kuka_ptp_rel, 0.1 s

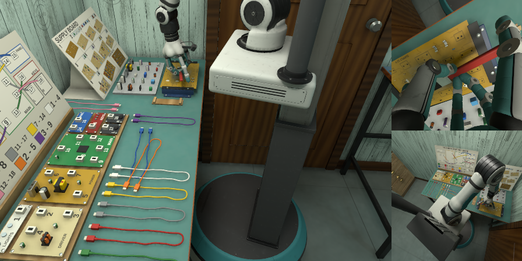R joints 23 37 122 -12 31 -36, 405 -172 859, -19 -4 -98, 89 41 -19, 9, tips 0 -13 145, 92 -30 144, 6 10 145, -6 11 145, -95 -31 143. Torso joints 742. Base. Camera -31 914 1461, 24 -74 -62, -95 -32 1

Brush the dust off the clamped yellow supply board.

PTP_REL {A1 -0.45, A2 4.39, A3 -6.94, A4 -3.25, A5 9.08, A6 -2.92}
GRIP(13.8)
SET_index({index_x -1.2, index_y 0.4, index_z 0.4})
SET_little({little_x 1.7, little_y 0.3, little_z 0.6})
